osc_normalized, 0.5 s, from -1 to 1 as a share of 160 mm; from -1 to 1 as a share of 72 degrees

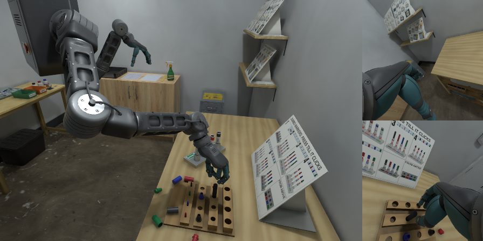R 312 -659 136, 0 0 -100, 17 -99 0, 28, tips 15 25 124, 24 68 125, 6 69 125, -10 40 66. L 454 70 421, 0 0 -100, -100 0 0, 96, tips 15 12 123, 21 -106 124, 4 -106 125, -13 -107 122. Camera -189 -1026 669, 59 67 -44, 76 -65 2

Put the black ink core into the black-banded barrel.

[-0.011, -0.012, -0.082, -0.001, 0.001, -0.006, 0.41, 0.000, 0.000, 0.000, 0.000, 0.000, 0.000, 0.000, 0.000, 0.000, 0.000, 0.000, 0.000, 0.000, 0.000, 0.000, 0.000, 0.000, 0.000, -1.00, 0.000, 0.000, 0.000, 0.000, 0.000, 0.000, 0.000, 0.000, 0.000, 0.000, 0.000, 0.000]
